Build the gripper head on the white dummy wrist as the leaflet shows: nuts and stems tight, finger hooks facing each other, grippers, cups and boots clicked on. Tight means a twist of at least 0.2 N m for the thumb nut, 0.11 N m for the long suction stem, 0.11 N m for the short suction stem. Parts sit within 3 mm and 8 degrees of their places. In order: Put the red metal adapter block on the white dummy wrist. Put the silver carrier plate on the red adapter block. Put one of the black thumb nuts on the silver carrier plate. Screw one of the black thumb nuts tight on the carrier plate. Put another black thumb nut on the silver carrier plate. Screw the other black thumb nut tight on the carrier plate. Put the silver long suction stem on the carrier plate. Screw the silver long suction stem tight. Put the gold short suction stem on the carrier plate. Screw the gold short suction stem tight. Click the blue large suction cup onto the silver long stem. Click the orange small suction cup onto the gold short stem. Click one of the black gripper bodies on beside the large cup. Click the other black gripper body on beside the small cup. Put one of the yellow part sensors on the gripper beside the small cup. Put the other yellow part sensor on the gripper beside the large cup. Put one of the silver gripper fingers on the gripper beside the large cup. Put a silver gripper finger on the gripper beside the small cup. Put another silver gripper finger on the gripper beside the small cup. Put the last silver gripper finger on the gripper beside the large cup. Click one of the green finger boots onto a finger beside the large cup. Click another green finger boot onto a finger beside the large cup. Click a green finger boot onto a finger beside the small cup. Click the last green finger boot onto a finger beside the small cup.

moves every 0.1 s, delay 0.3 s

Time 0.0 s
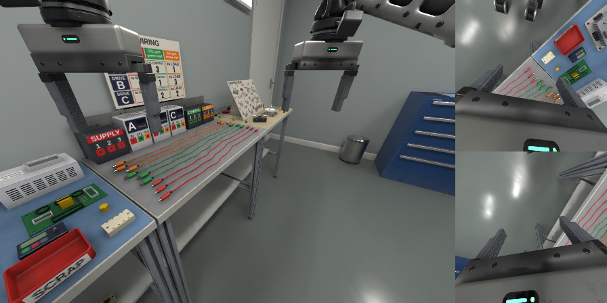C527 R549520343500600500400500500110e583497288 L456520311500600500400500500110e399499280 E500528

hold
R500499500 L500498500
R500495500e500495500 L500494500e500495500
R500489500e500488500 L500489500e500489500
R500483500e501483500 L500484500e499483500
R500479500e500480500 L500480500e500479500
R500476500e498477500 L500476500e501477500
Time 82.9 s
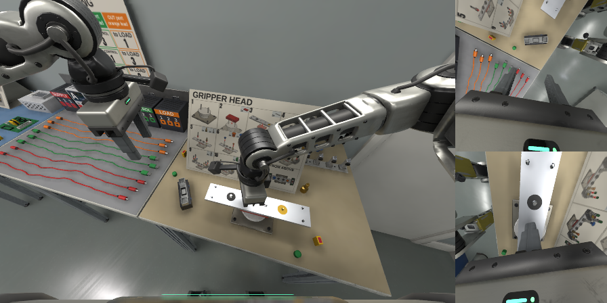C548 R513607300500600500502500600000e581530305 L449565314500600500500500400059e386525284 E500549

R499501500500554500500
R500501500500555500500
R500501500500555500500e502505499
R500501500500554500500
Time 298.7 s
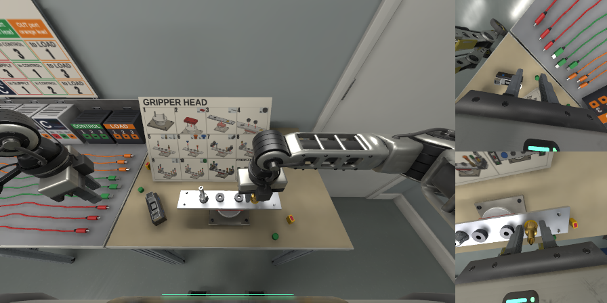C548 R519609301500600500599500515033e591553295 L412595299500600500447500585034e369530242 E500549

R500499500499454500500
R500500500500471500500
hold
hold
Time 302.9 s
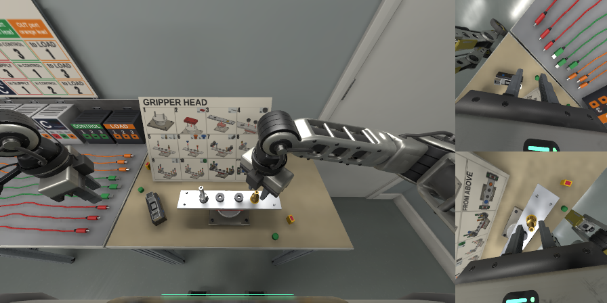C548 R520597302500600500567500425031e591554295 L412595299500600500447500585034e369530242 E500549

R537494539503492497500
R536498540504492497524
R534500542504492497500
R531500544504491497500
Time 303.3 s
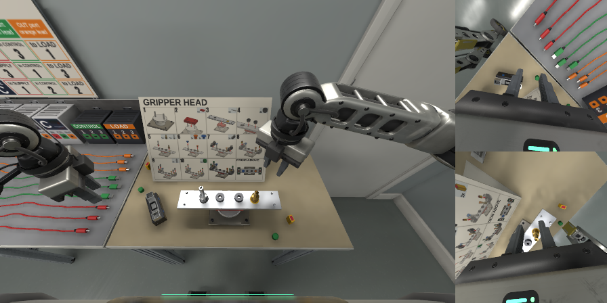C548 R533587315503600503573500431031e600542293 L412595299500600500447500585034e369530242 E500549

R527500547505490497500
R523500550505490497500
R518500552505490497500
R513500553506490497500
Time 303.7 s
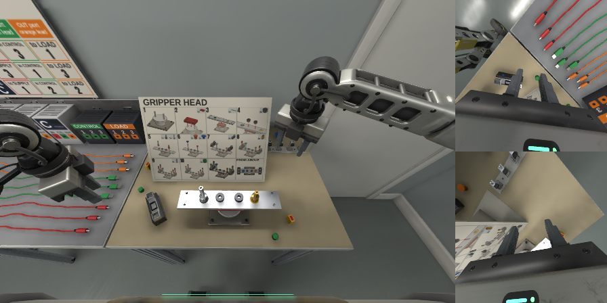C548 R548586333506599509581500441055e605540289 L412595299500600500447500585034e369530242 E500549

R509500554506490497500
R507501554506490497500
R506506553506490498500
R505514550505491498500
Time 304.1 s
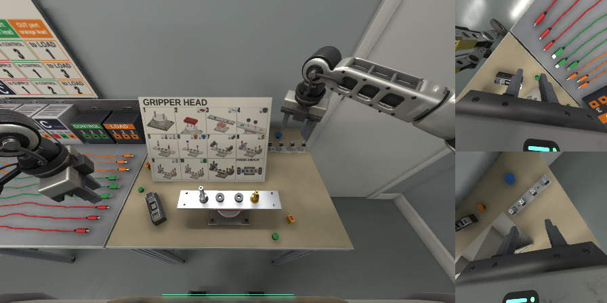C548 R557586355509598517589500454055e601538293 L412595299500600500447500585034e369530242 E500549

R504528542505492498500
R502540531505492499500
R501547519505492499500
R499547511505493499500
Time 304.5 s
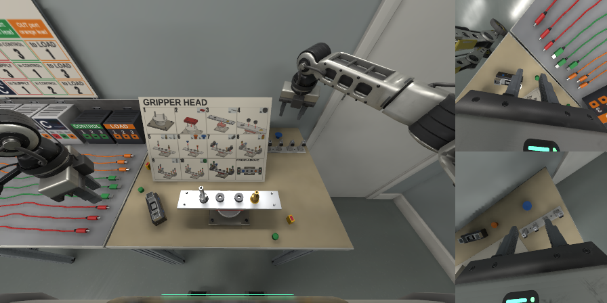C548 R560589377509597525594500467055e589538300 L412595299500600500447500585034e369530242 E500549

R498539505504495499500
R498529502
R498516500501499500500
hold
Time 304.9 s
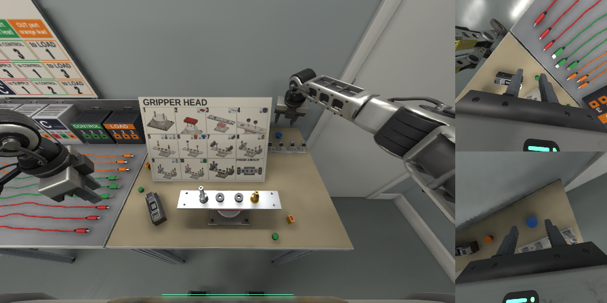C548 R562607387507595531597500478055e582546302 L412595299500600500447500585034e369530242 E500549

hold
hold
hold
hold
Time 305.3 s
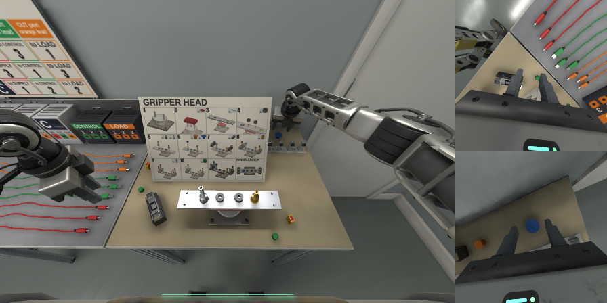C548 R561615387507594533598500480055e580550302 L412595299500600500447500585034e369530242 E500549

hold
R500512500
R500523500
R499525500
R500518500
R500510499
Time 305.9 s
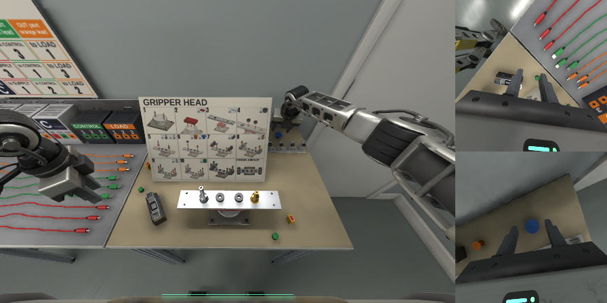C548 R561618387507594533598500480055e580551302 L412595299500600500447500585034e369530242 E500549

hold
hold
R500500500500500500460
R500500500500500500460
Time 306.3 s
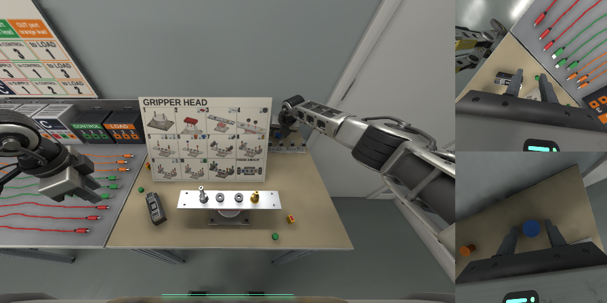C548 R561625387507594533598500480055e576554302 L412595299500600500447500585034e369530242 E500549

R500500500500500500460
R500500500500500500490
R500500500500500500490
R500500500500500500490
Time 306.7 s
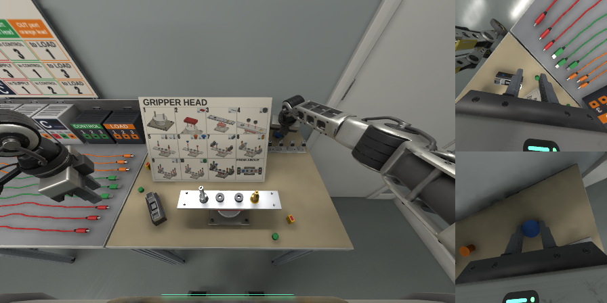C548 R561625387507594533598500480032e576554302 L412595299500600500447500585034e369530242 E500549

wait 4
R500485500500499500500
R500469500500498500500
R500456501500494500500
R499450500500489500500
R498446500500486500500
R498445500499485500500
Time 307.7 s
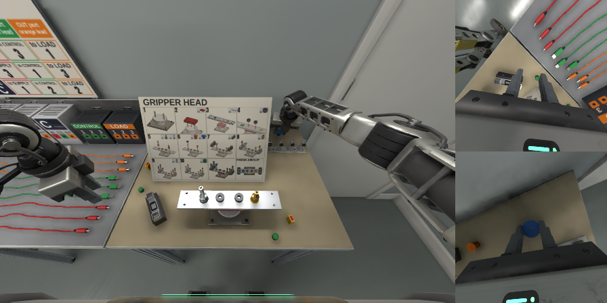C548 R561618387507594534598500481032e580551302 L412595299500600500447500585034e369530242 E500549

R498445499499483500500
R497446497500482501500
R494451487500482500500
R490457476500481500500
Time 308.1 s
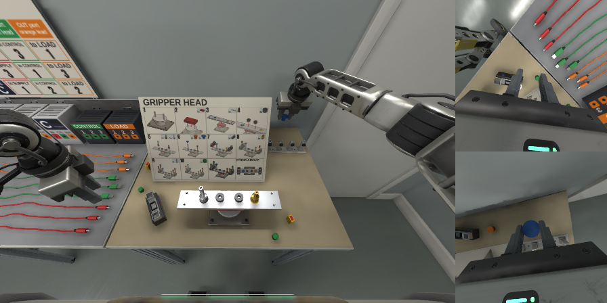C548 R560595387500594534600499501032e586542301 L412595299500600500447500585034e369530242 E500549

R486469464499480500500
R482481455499479500500
R479492450499479500500
R477498448499479501500e523500481
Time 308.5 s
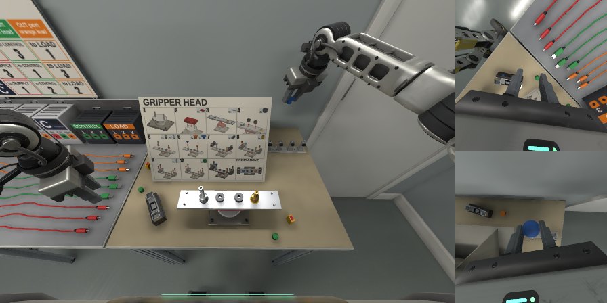C548 R558574382491594533596499528032e593533299 L412595299500600500447500585034e369530242 E500549

R472501450499478501500
R467501453499478500500
R462502457499479500500
R458502462499479501500
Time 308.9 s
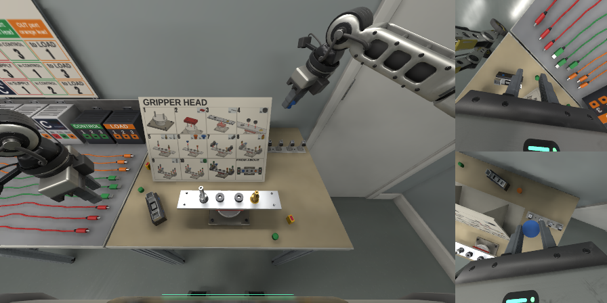C548 R549568361481594529582499557032e604532291 L412595299500600500447500585034e369530242 E500549

R454502466499478501500
R452501470500479500500
R451502470500480500500
R452503469499481500500
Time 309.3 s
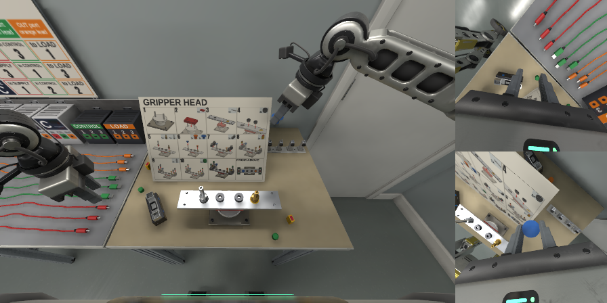C548 R533568343473594521560500580032e605533290 L412595299500600500447500585034e369530242 E500549

R455506467499481500500
R458508465500482501500
R461511463500483501500
R463514462500484500500
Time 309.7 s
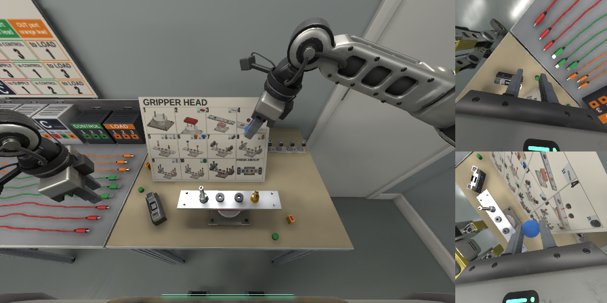C548 R512569329468594511533500594032e595534297 L412595299500600500447500585034e369530242 E500549

R466516462500486500500
R470517465500488500500
R478518473500492501500
R485517483500496501500e488505503
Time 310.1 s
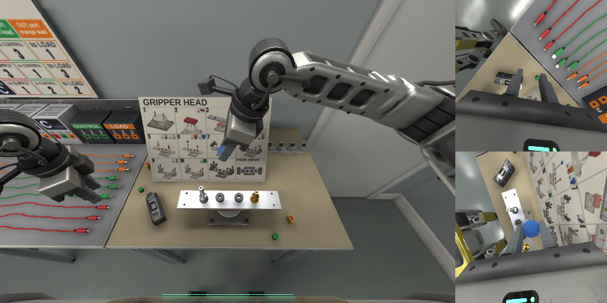C548 R494574314466594503507500600032e583537303 L412595299500600500447500585034e369530242 E500549

R493510492500498500500e494502501
hold
hold
hold
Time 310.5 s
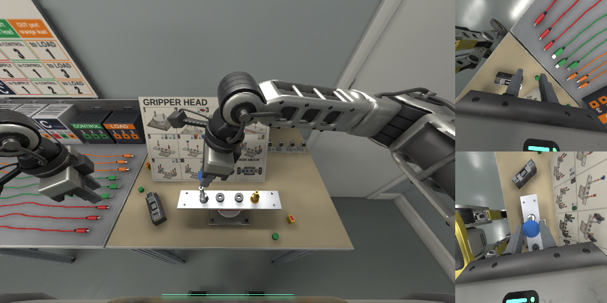C548 R484581302466594498494500600032e574541306 L412595299500600500447500585034e369530242 E500549

hold
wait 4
R494503500
R490506500
R492507499
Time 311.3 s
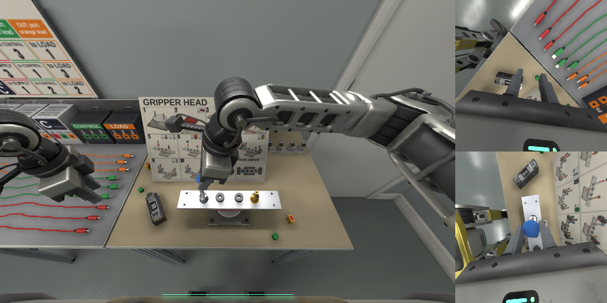C548 R484582301466594498494500600032e574541306 L412595299500600500447500585034e369530242 E500549

R497507500
R500506500
R500505500
R500504500
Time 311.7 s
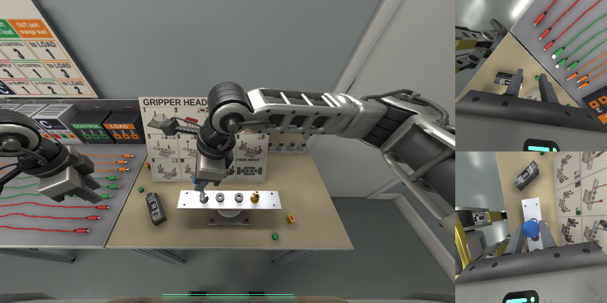C548 R481584301466594498494500600032e571542307 L412595299500600500447500585034e369530242 E500549

R500503500
R500503500
R500503500
hold
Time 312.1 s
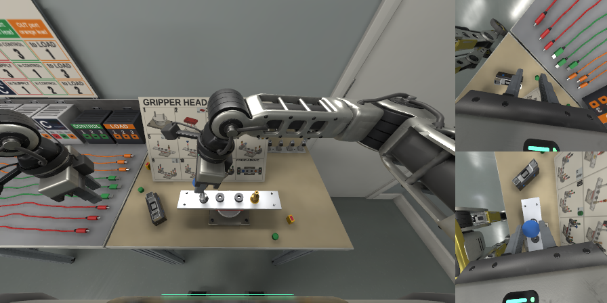C548 R481587301466594498494500600032e571543306 L412595299500600500447500585034e369530242 E500549

hold
hold
R500502500
R500503500
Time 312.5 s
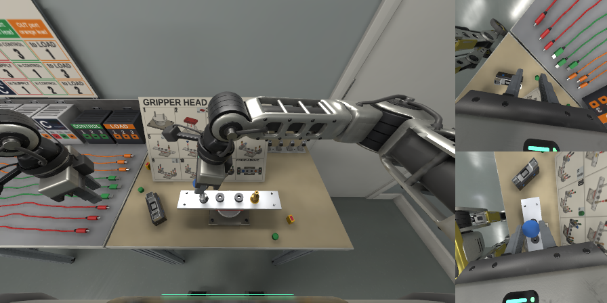C548 R481588301466594498494500600032e571544306 L412595299500600500447500585034e369530242 E500549

R500504500
R500504500
R500504500
R500504500
hold
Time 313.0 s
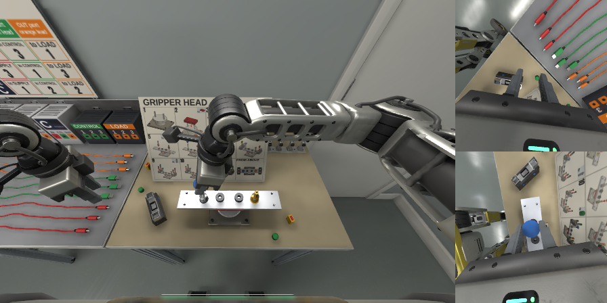C548 R481589301466594498494500600032e571545306 L412595299500600500447500585034e369530242 E500549

hold
R500501500
R500499500
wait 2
R500499500500500500514
R500500500500500500511
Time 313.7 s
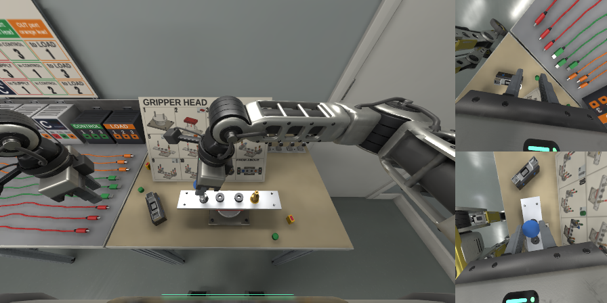C548 R481589301466594498494500600032e571545306 L412595299500600500447500585034e369530242 E500549

hold
hold
hold
hold
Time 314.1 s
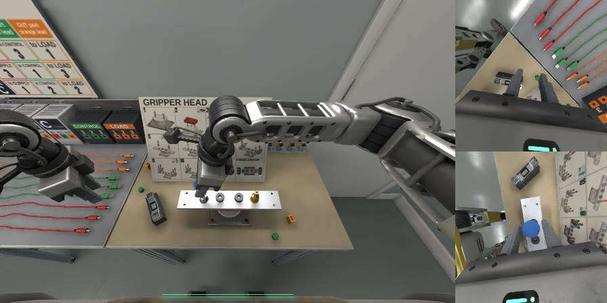C548 R481589301466594498494500600043e571545306 L412595299500600500447500585034e369530242 E500549

hold
R501489501
R505479502
R519477508500502500500
R534481514500504500500
R543484518500506500500
R546486519499507500500
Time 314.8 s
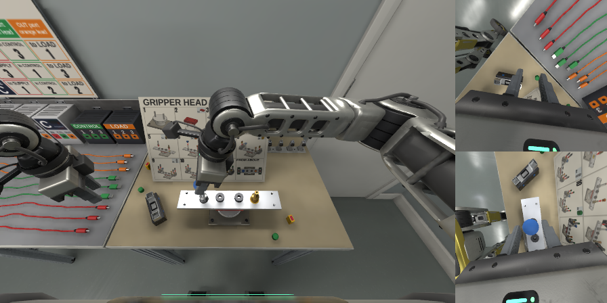C548 R482585302466594498494500600043e572543306 L412595299500600500447500585034e369530242 E500549

R546488520499507500500
R547489520500508500500
R547489520500509499500
R547489520500509499505
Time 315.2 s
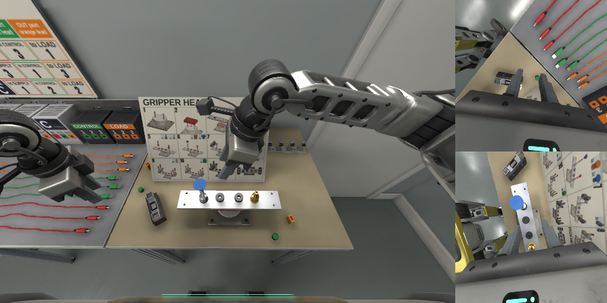C548 R499577309466594501502500600043e588539301 L412595299500600500447500585034e369530242 E500549

R547490520500509500500
R547490520500509500497
R547490520500510499500
R547489520500510499500
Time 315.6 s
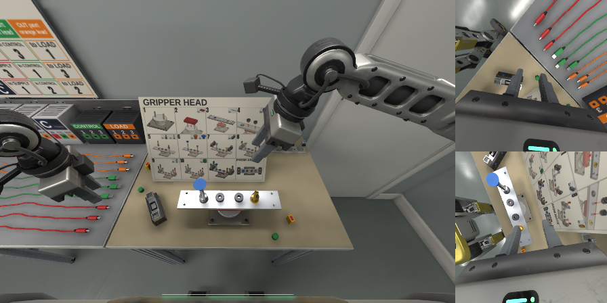C548 R519572317466594505515500599048e604536290 L412595299500600500447500585034e369530242 E500549

R547489520500510500500
R548489520500510500500e514492480
R548489520500509500500e511492482
R547489520500509500500e508494487
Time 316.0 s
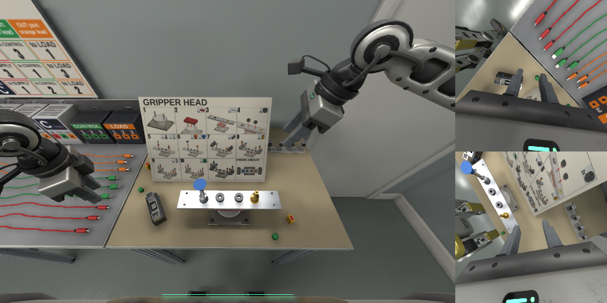C548 R540568326467594510529500596045e614534279 L412595299500600500447500585034e369530242 E500549

R547490520500509499500e506495489
R547490520500509499500
R547489520500508500500
R547490520500508500500
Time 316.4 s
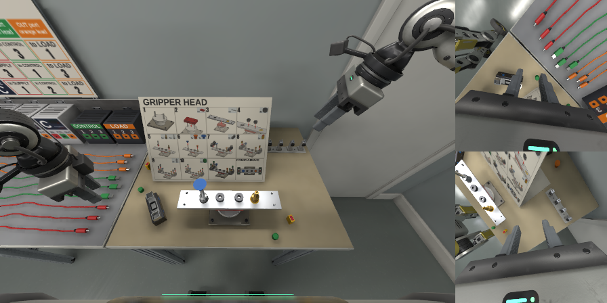C548 R561562334468594514542501591045e620531271 L412595299500600500447500585034e369530242 E500549

R545490520500507499500
R542490518500506499500
R534492514501505500500
R524495510501503500500
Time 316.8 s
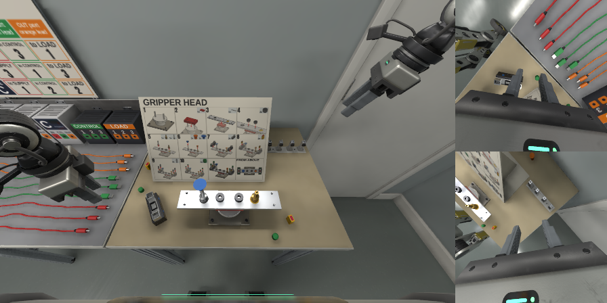C548 R582558343470594518553501585045e621530269 L412595299500600500447500585034e369530242 E500549

R513497505
R504499502500501499500
hold
R499500500
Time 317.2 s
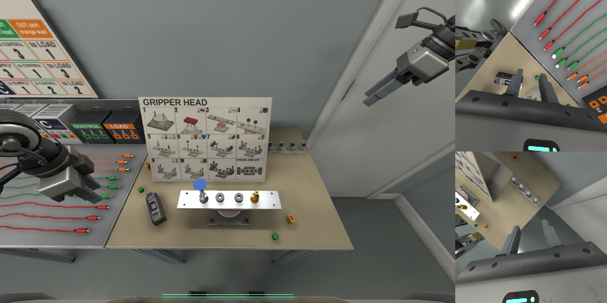C548 R597555349472594520559501581045e620529270 L412595299500600500447500585034e369530242 E500549

hold
hold
B500500503
B500500513
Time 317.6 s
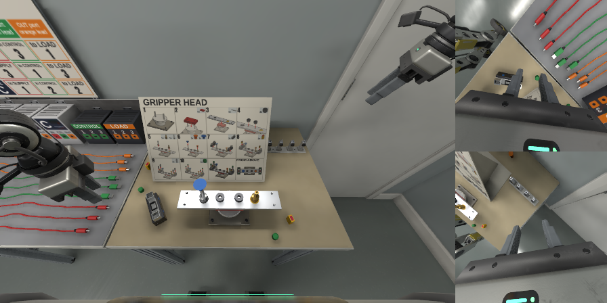C548 R598554349473594520560500580045e620528271 L412595299500600500447500585034e369530242 E500549

B500500528
R498497501 L499498500 B500500542
R498497501500499500500 L499498499 B500500554
L499499499 B500500563
R499501500 B500500569
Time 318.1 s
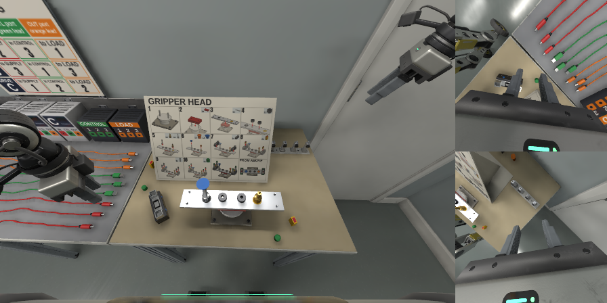C548 R598555349472594520560500580045e619528271 L412595299500600500447500585034e369530242 E500549

B500500572
B500500572
B500500569
B500500562
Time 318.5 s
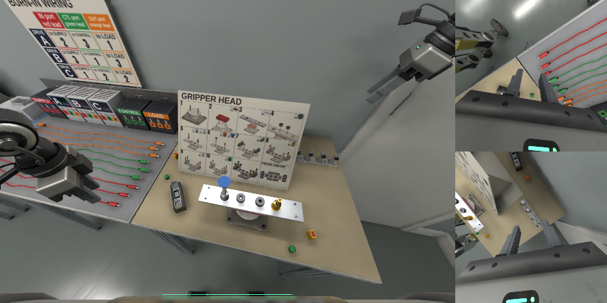C548 R597554349472594520559500581045e619528271 L412595299500600500447500584034e369530241 E500549

B500500552
B500500540
R501500499 B500500527
R502500499 B500500513
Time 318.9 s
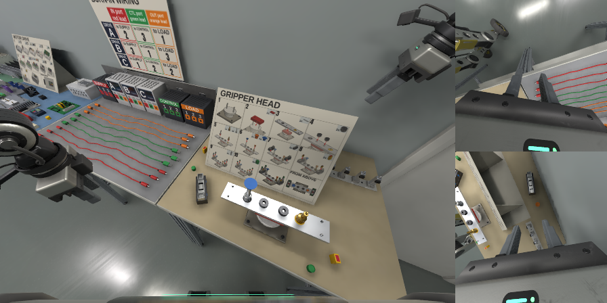C548 R597554349472594520559500581045e619528271 L412595299500600501447500585034e369530241 E500549

R502502499 L501502501
hold
hold
hold
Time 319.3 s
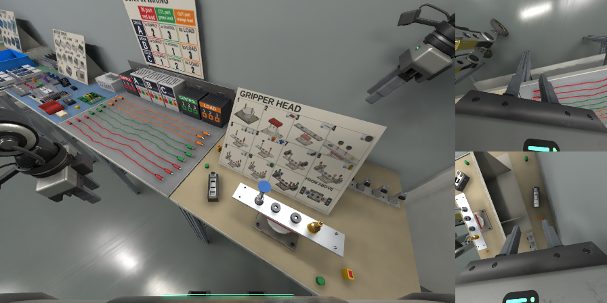C548 R598554349472594520559500581045e620528271 L412595299500600501447500585034e369530241 E500549

R507512503500497499500
R515528507499494498500
R515542510499494498500
R511550511499495498500
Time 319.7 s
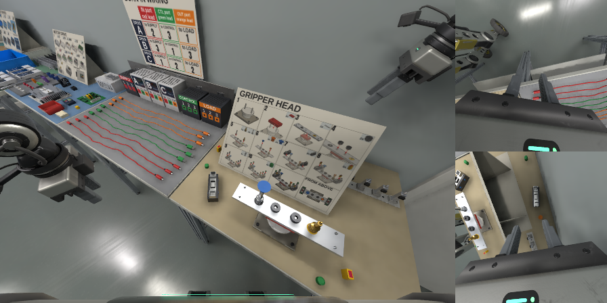C548 R598554349472594520559500581045e620528271 L412595299500600500447500585034e369530242 E500549

R505553509499497499500
R500553507
R497549504501502501500
R495543502501503501500
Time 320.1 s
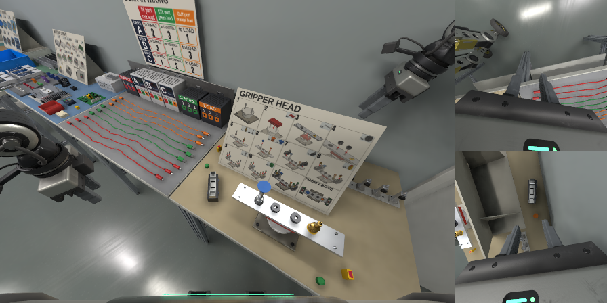C548 R603571353473595516552500585045e618533273 L412595299500600500447500585034e369530242 E500549

R496536501501503501500
R497532501501503501500
R499531501501503501500
R499530500501503501500
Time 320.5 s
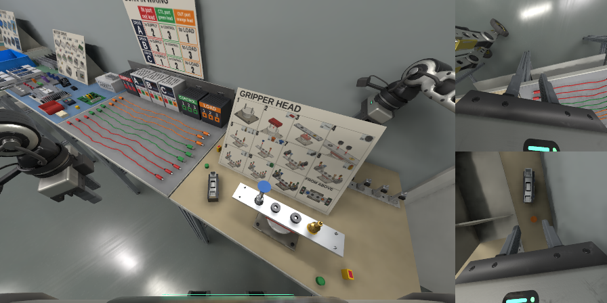C548 R603592355473595517553501585045e617540273 L412595299500600500447500585034e369530242 E500549

R500528500501502500500
R500524501501502500500
R500514501
hold
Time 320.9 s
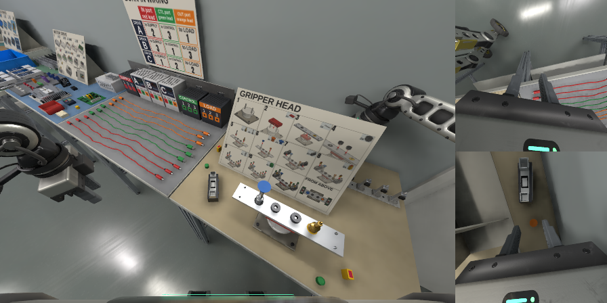C548 R602606355472594519557500582045e616545273 L412595299500600500447500585034e369530242 E500549

hold
hold
hold
hold
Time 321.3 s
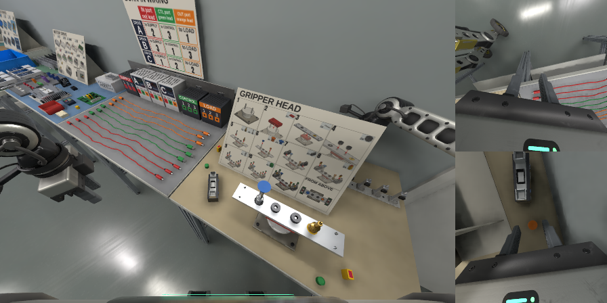C548 R602613355472594520558500581045e615548273 L412595299500600500447500585034e369530242 E500549

hold
R500514501
R500527501
R499529501
R500522500
R500512500
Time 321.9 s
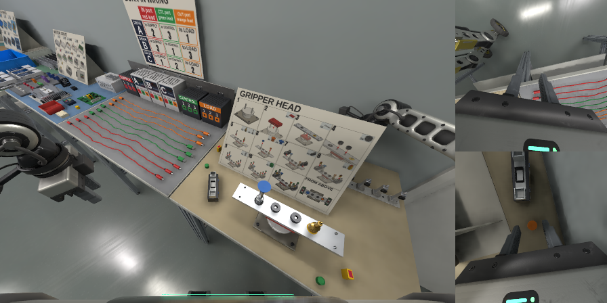C548 R602617356472594520558500581045e615548274 L412595299500600500447500585034e369530242 E500549

R500504500
R500500500
R500500500500500500460
R500500500500500500460
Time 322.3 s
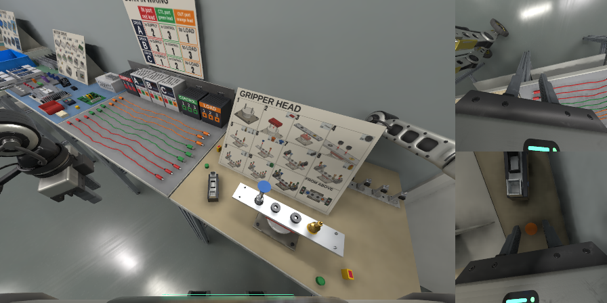C548 R602624356472594520558500581045e612552275 L412595299500600500447500585034e369530242 E500549

R500500500500500500460
hold
hold
hold
